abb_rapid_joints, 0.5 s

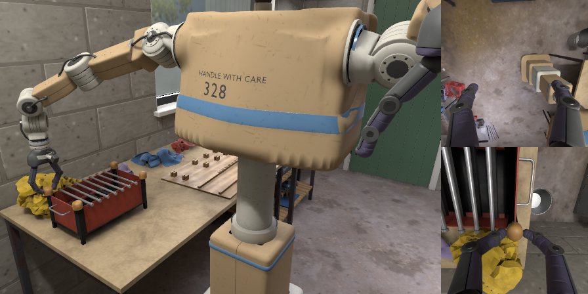R joints 29 75 -61 39 -58 16 55, 184 -711 158, 2 1 -100, 100 0 2, 26, tips 0 -21 146, 0 21 147. L joints 157 42 -135 110 -84 44 -129, 320 360 560, 0 0 -100, 0 -100 0, 126, tips 0 75 146, 0 -74 147. Torso joints 724. Base. Camera 678 335 672, -78 -52 -34, -56 83 1
T_ROB_R: MoveAbsJ [28.8,74.8,-61.4,39.0,-58.2,15.7,54.5], vmax, fine, tool0;
T_ROB_R: g_MoveTo 26.0;
T_ROB_R: Set_thumb [0.0,-21.2,146.0];
T_ROB_R: Set_index [0.0,21.4,147.0];
T_ROB_L: MoveAbsJ [157.3,42.1,-134.9,109.9,-83.8,44.4,-129.3], vmax, fine, tool0;
T_ROB_L: g_MoveTo 126.1;
T_ROB_L: Set_thumb [0.0,74.5,146.0];
T_ROB_L: Set_index [0.0,-74.0,146.6];
Set_torso [723.8];
Set_base [0.0,0.0,0.0];

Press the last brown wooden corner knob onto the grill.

T_ROB_R: MoveAbsJ [26.5,79.9,-58.3,47.2,-59.5,14.6,58.1], vmax, fine, tool0;
T_ROB_R: g_MoveTo 36.4;
T_ROB_R: Set_thumb [0.0,-26.8,145.8];
T_ROB_R: Set_index [0.0,26.3,146.9];
T_ROB_L: MoveAbsJ [157.3,42.1,-134.9,109.9,-83.8,44.4,-129.2], vmax, fine, tool0;
